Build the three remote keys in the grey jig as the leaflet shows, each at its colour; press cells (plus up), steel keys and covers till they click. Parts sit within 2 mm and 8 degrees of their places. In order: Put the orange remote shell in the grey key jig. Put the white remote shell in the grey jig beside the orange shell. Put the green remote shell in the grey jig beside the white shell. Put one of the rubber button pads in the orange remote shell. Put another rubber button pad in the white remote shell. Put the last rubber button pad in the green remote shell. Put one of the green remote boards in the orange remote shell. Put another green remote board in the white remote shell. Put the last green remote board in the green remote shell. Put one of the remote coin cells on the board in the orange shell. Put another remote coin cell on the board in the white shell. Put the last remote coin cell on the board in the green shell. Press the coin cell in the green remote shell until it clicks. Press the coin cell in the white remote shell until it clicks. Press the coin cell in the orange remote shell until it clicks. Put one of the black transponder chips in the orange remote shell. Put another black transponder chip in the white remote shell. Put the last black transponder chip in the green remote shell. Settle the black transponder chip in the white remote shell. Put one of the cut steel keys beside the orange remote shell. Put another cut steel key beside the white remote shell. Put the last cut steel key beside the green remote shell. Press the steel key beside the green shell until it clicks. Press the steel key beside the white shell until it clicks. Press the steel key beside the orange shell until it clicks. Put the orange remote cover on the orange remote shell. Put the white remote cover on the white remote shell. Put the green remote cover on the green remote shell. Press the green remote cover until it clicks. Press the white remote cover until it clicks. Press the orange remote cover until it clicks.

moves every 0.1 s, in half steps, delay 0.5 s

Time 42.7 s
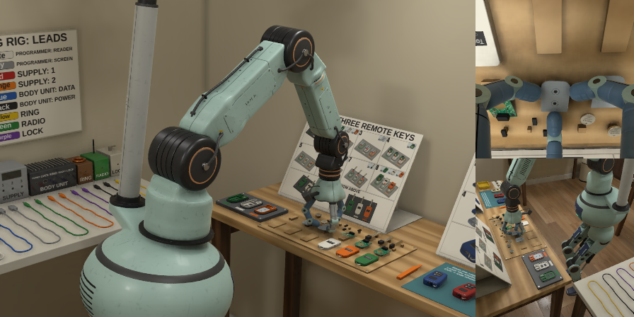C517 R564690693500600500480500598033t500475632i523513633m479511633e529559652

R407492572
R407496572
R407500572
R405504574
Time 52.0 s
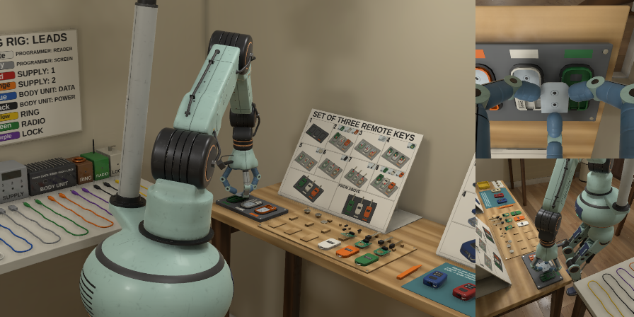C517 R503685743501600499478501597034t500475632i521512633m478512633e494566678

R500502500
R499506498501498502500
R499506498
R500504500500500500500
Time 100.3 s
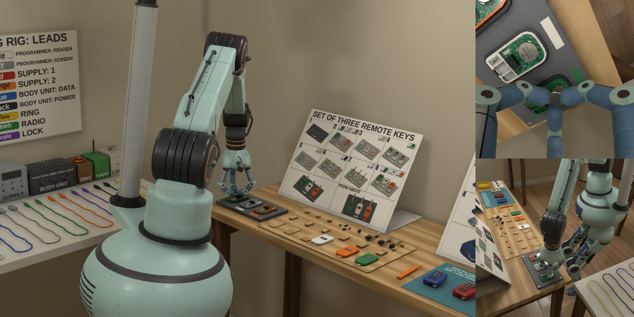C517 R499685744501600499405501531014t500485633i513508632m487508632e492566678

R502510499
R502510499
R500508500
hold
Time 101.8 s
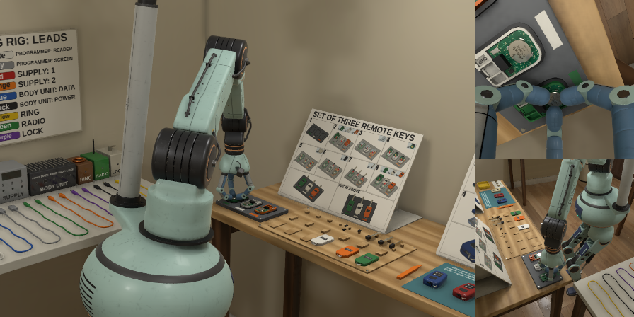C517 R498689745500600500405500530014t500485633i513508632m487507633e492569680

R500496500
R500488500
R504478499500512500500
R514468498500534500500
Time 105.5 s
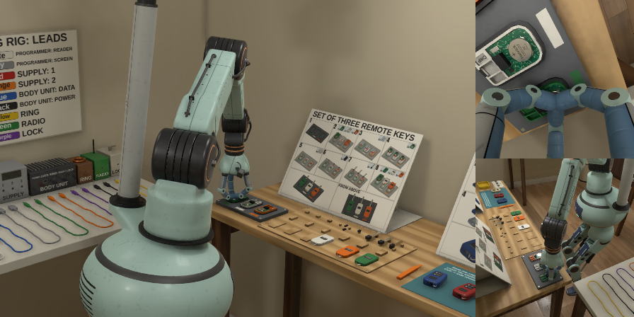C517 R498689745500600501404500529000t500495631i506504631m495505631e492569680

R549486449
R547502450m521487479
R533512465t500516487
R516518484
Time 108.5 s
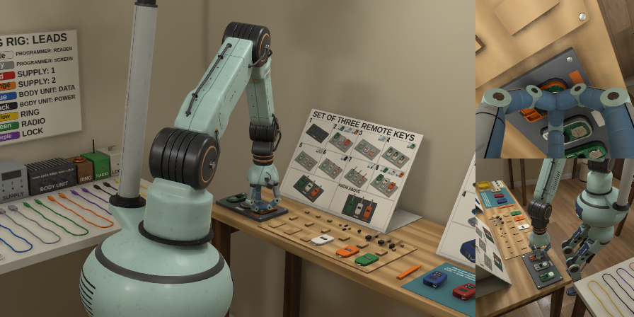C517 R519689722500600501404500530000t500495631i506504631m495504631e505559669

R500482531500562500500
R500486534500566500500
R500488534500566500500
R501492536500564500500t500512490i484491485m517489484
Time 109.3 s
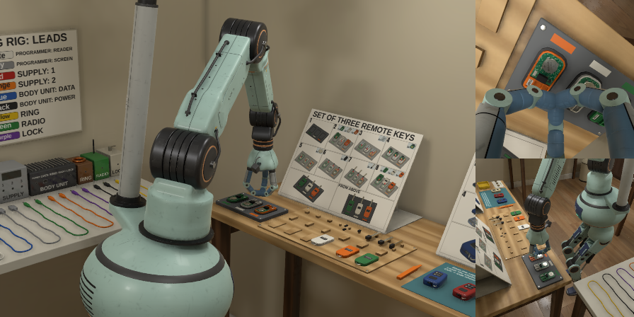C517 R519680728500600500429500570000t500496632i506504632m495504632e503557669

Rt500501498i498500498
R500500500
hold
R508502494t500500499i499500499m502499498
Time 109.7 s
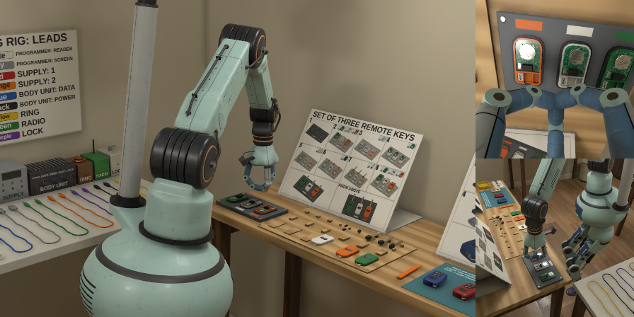C517 R520679735500600499467501594000t500495632i506504632m495504633e503561672

R523500484t500496500i502502500m498502499
R546500467t500491501i506504501m493504500
R570500452500498500500t500491501i506505501m492505501
R583500444i505503501m494503501
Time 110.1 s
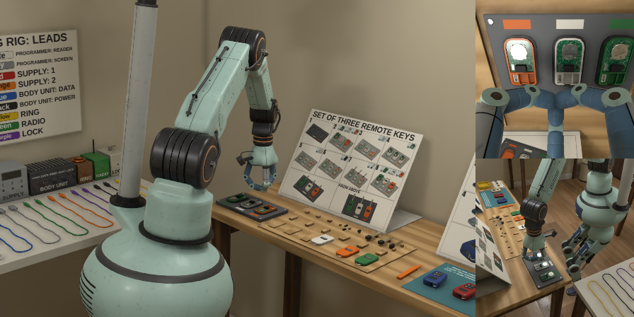C517 R520680737500600500478500598000t500493632i507505632m494505633e503562672

R587502438500498500500
R584504438t500500499
R587502438499498498500i500499500m500499500
R585504440499496498500t500501500
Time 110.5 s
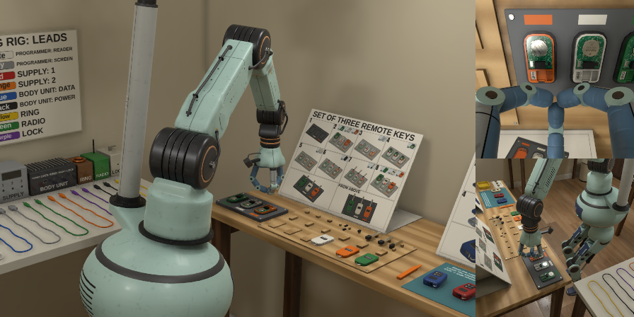C517 R526680732500600500477500597009t500487633i510507632m491507632e505561670

R586506441
R586508441500498500500
R585510440t500501500i499499500m500499500
R579514445499498498500
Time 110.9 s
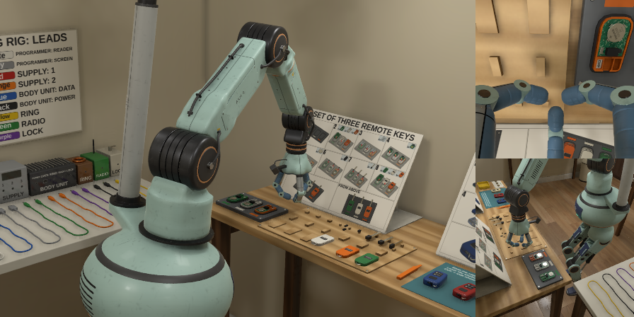C517 R545680719500600500476500597017t500483633i514509633m486509633e515558663

R570520450
R550522463
R526522481
R509514495502498499500
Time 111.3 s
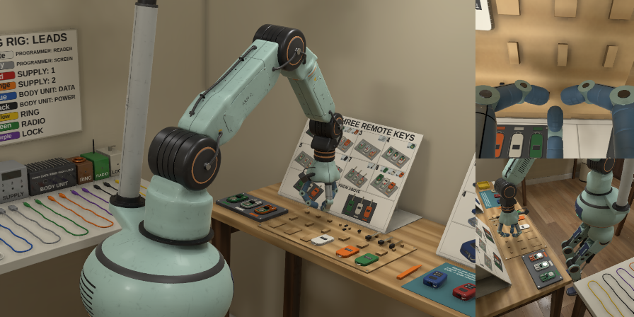C517 R564682706499600500474500597016t500484633i514508633m487508633e524558656

R501506502
hold
hold
hold
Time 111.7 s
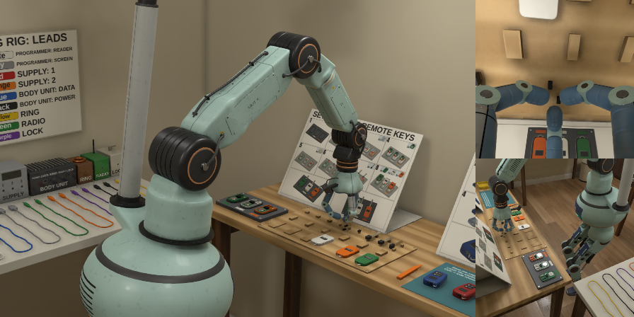C517 R577686696499600500473500596014t500485633i513507633m486508633e532562652

R500502497495516494500t500495500i505503500m496502500
R503504495491530489500
R503504495490540485500i504502500
R502506496489544481500
R502508499492540481500
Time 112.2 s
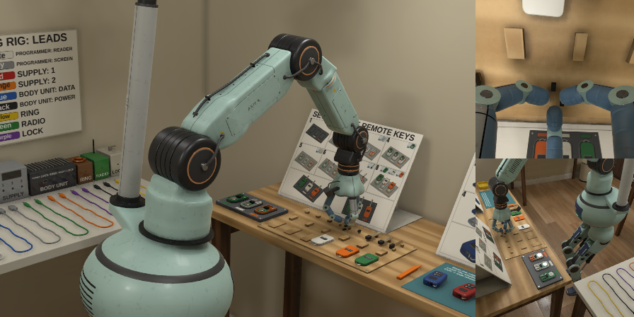C517 R577687696500600501472499596014t500485633i513507633m486508633e533563652

R502508499493534482500
R502512499497520490500
R502514499
R503512497
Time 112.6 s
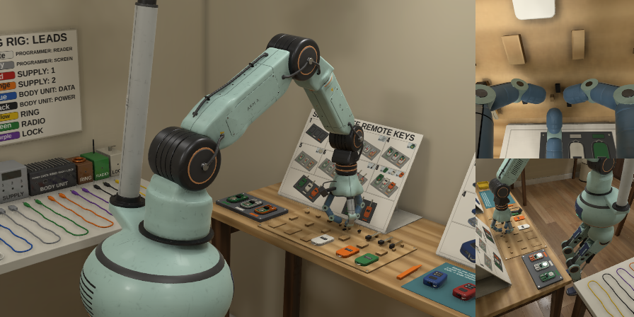C517 R578688695505600496487505599022t500481633i517510633m484509633e532563653

R503508497
R505506496
R508504491
R510502487m499501501
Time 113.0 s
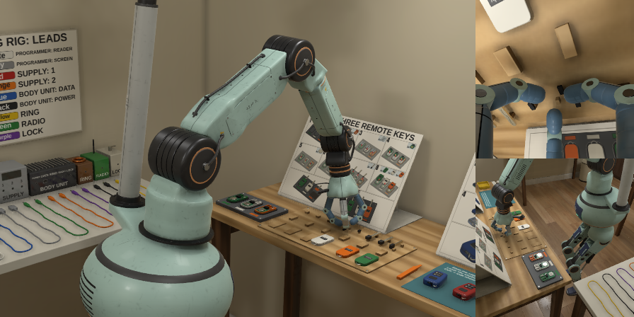C517 R579690694516598487516510598024t500480633i517510633m483510633e530565657

R511500488
R509500490
R508500491
hold
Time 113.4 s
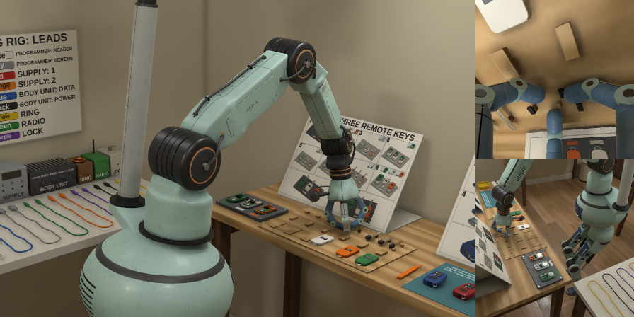C517 R579691694516598487517510598023t500480633i517510633m483510632e531566657

R502498499
R500494500
R500488500500502500500
R500486500505506503500
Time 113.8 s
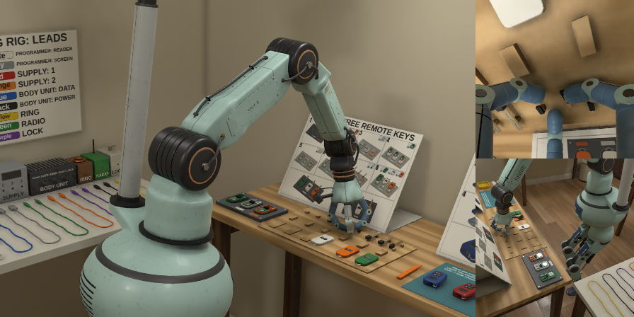C517 R581692692516598487516510598024t500480633i517510633m483510633e532566656

R500486503510510509500
R498486501512512514500
R497488503514512517500
R495492504514512514500
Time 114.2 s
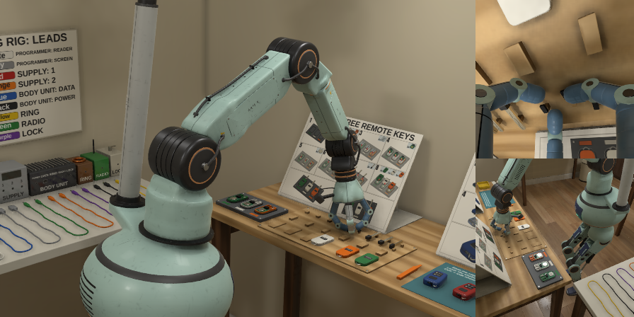C517 R582691691516598487516510598024t500480633i517510633m483510633e532566655

R494496505513512513500
hold
hold
hold
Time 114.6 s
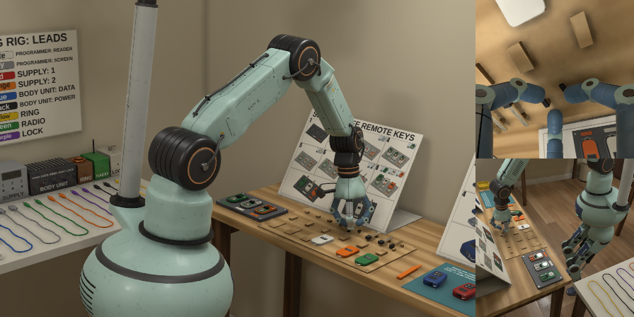C517 R581688691509599492523506597024t500480633i517510633m483510633e533564652

R501504502498488501500t500505500i495498500m504497500
R501508502498478501500
R501512502500484500500t500505500i496497500m505497500
R501512502t500501499i497498498m503498498
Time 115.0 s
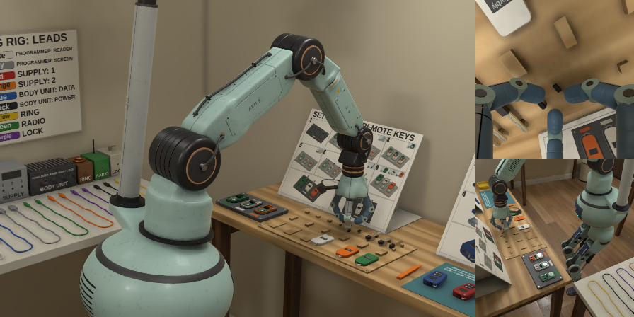C517 R580687692501600500530500596024t500480633i517510633m483510633e535563650

R500510500t500505497i492495495m508496495
R500510500t500501499i497498498m503498498
R500512500t500504498i494497497m506497497
R500512500t500499502i504502503m497502503
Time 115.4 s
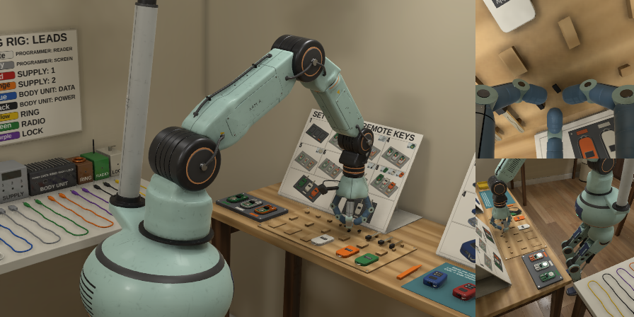C517 R580688692500600500522500598018t500483633i514509633m485509633e535564650

R500510500
R500508500t500498502
hold
hold
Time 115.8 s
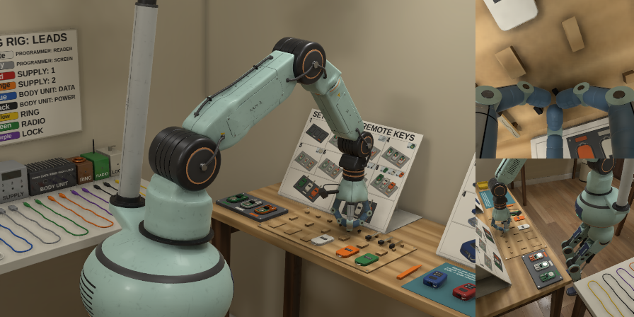C517 R580690692500600500520500598006t500487631i508505630m491505630e536565651

hold
Rt500505500i496498500m504497500
hold
Rt500505500i495498500m504497500
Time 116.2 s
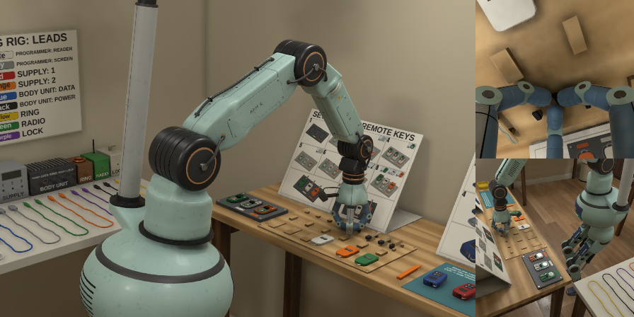C517 R580692692500600500520500598009t500487632i511506632m489506632e536567651

Rt500501500i499500500m501500500
Rt500501499i498499498m502499498
Rt500501498
R500498500
R500490500
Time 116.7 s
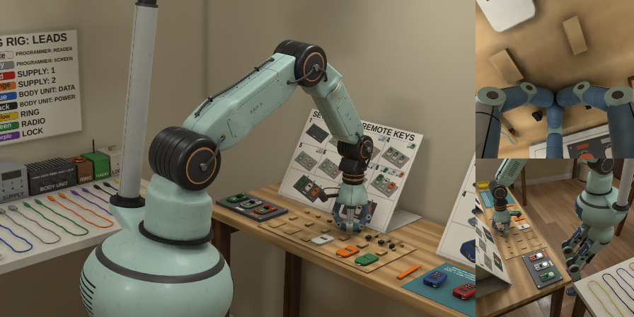C517 R580693692500600500520500598006t500490633i510505633m490505633e536567651

R488478507
R467468520
R444466536500504500500
R423472548500506500500
R414480553500506500500
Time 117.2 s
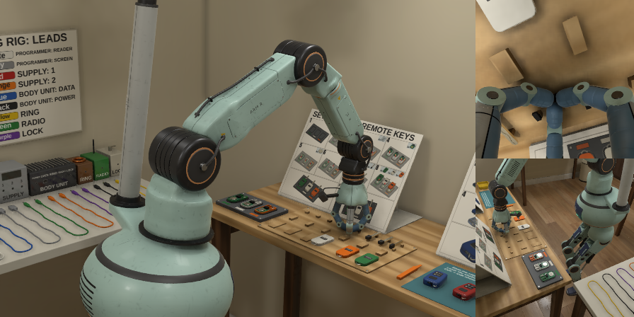C517 R580692692500600500520500598005t500490633i509505633m490505633e536567651

R411488556500506503500
R410494557500506503500
R410496557501506502500
R411498556500506500500
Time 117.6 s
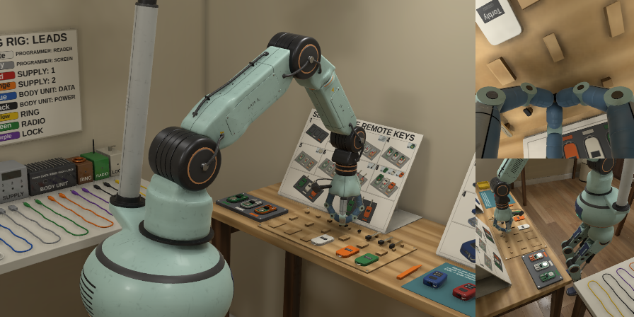C517 R574686697500600500521500598005t500490632i509505633m490505633e532562652

R411502556500506500500
R417508553501506502500
R425514547501506502500
R447516533
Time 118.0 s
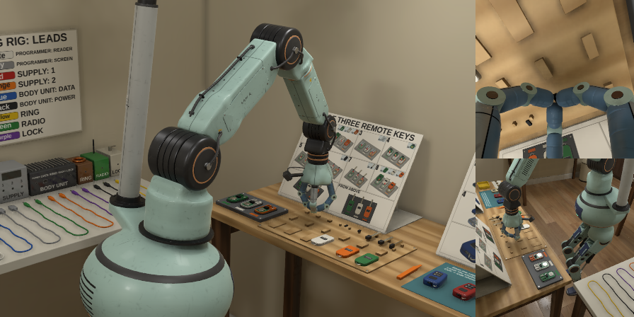C517 R555683709500600500525500597005t500490632i509505633m490505633e522558658

R473518517501502502500
R491514505
R498506501
hold
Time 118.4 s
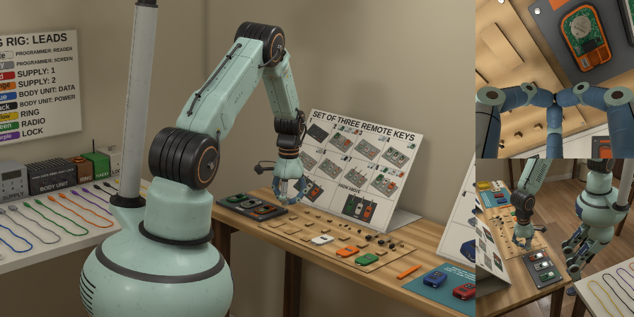C517 R538683720501600500529500596005t500490632i509505633m490505633e512558665

hold
R500504500
R499508498500502500500
R499508498
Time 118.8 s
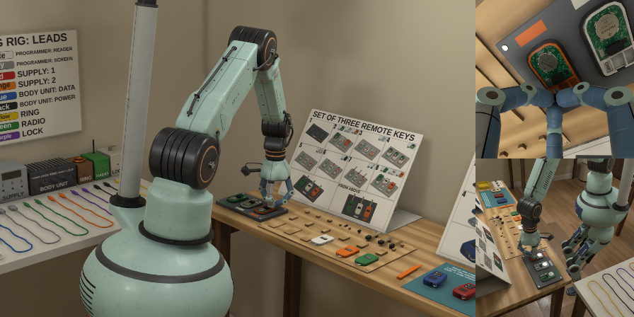C517 R528687726500600500532500595005t500490632i509505633m490505633e509561669

R500506500m503498498
hold
hold
hold
Rt500501500i499500500m502499499
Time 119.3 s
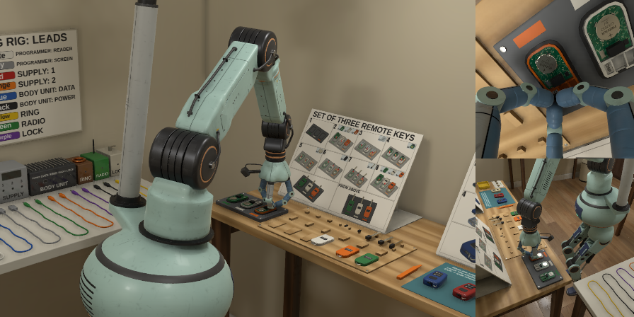C517 R528688726500600500532500595005t500490632i509505633m490505633e509562669

Rt500501500i499500500m501500500
Rt500498500i502501500m498501500
Rt500497500i503502500m497502500
Ri503501500
Rt500498500
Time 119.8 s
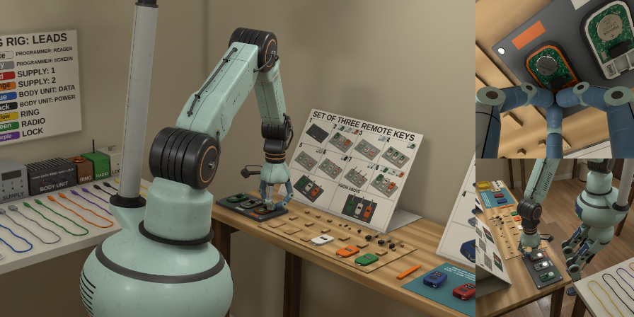C517 R528689726500600500533500594005t500490632i509505632m490505633e509562670

hold
hold
R500496500
R500490500
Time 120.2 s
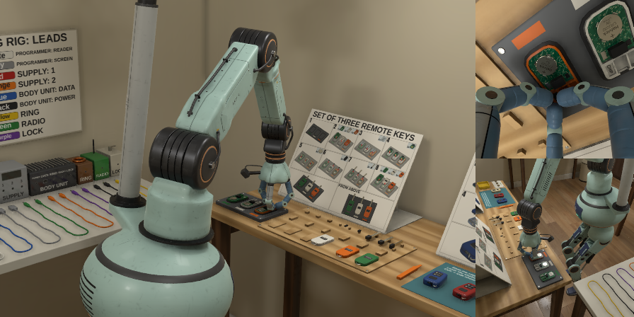C517 R528689726500600500533500594008t500488633i511506633m489506633e509562670

R512480495
R536470483500502500500
R565468469500504500500
R594476456500506500500
R611486449500506500500
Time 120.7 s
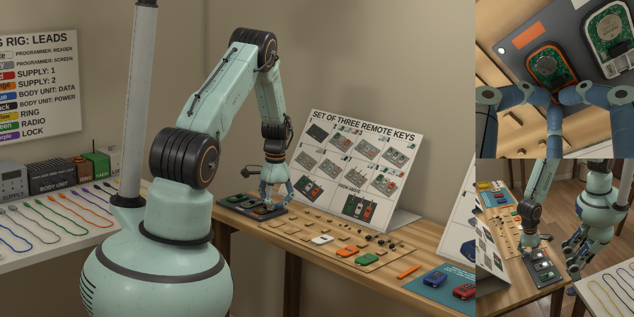C517 R528689726500600500533500594012t500486633i512507633m488507633e509562670

R617496447499506498500
R614504447499506498500
R613508448499506498500
R604512453500506500500
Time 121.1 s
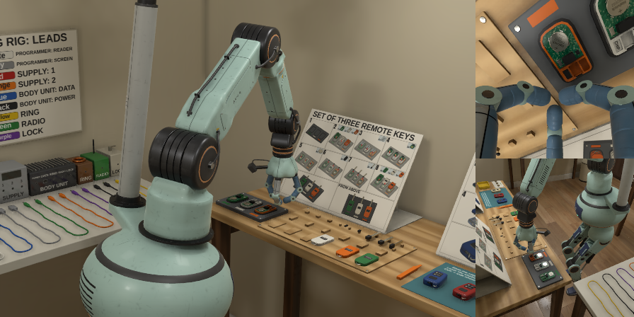C517 R533684723500600500534500594012t500486633i512507633m488507633e512559665

R586520460500506500500
R558520473499506498500
R530520486
R510514497
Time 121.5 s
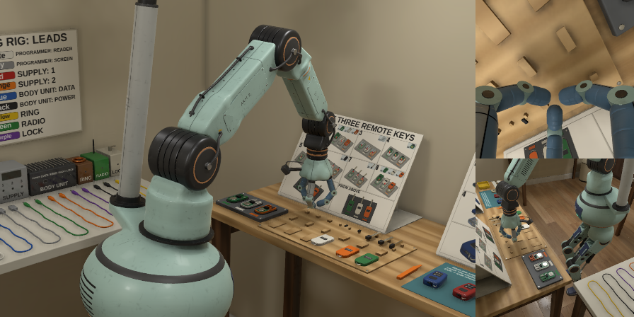C517 R557682712500600500538500593012t500486633i512507633m488507633e524560658

hold
hold
hold
R498512501500488500500
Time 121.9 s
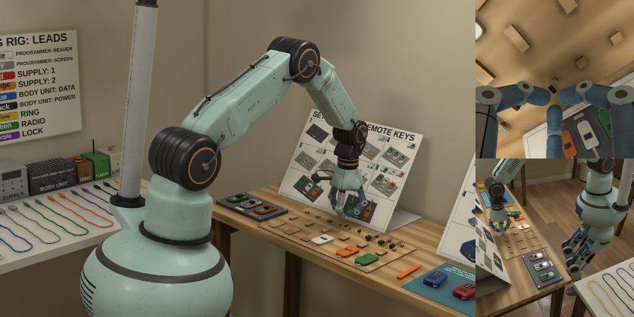C517 R577685702499600500542500591012t500486633i512507633m488507633e533566654

R500524503500476500500
R501524504500482500500
R501518502
R500510500
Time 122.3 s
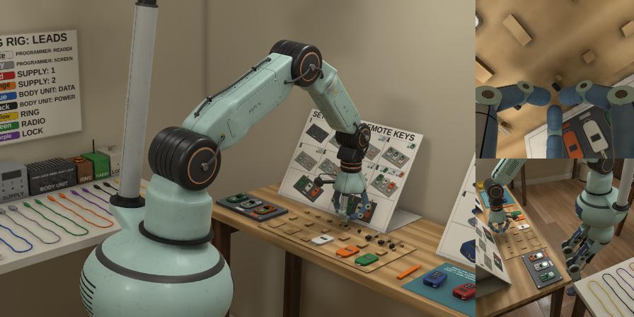C517 R580687701500600500543500590012t500486633i512507633m488507633e534567654

R500506500
hold
R500502500
hold
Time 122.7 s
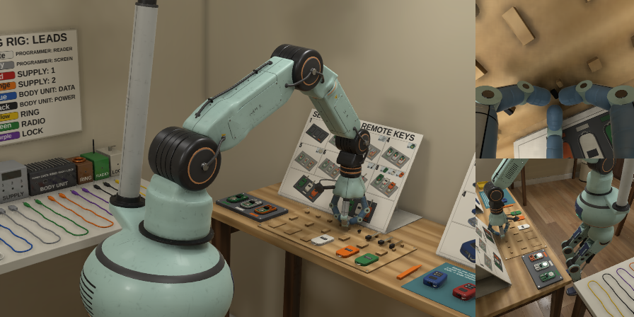C517 R580691702500600500533500595012t500486633i512507633m488507633e535570655

hold
Rt500505500i495498500m505497500
hold
Rt500505500i495498500m505497499
Rt500501500i499499499m501499499
R500500500t500501498i498498498m503499497
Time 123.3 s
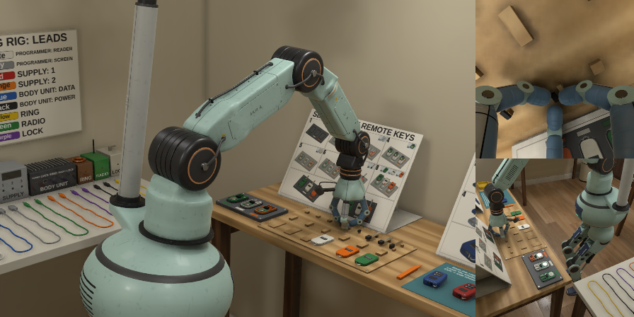C517 R580693702500600500532500595012t500486633i512507633m488507633e535571656

R500494500
R500488500i498499498
hold
hold
